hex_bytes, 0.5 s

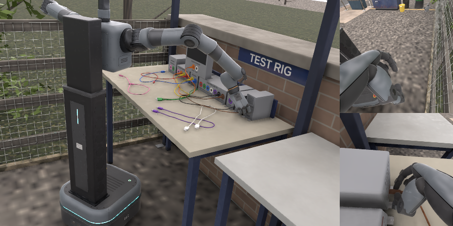R 472 689 1596, 42 86 29, 22 21 -95, 0, tips 15 34 107, 25 55 110, 6 45 64, -14 43 56. L -585 576 2171, -37 88 29, 36 -15 92, 18, tips 17 -22 108, 26 -71 109, 6 -44 74, -13 -41 66. Base. Camera 1568, 3 41 91, 100 -7 0

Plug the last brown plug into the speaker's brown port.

7FD8067F9800800800EB27EB77C81080F89D8138008008128007F381B7F58047FB800800800CEE800800800800800800800800800800800800800800800
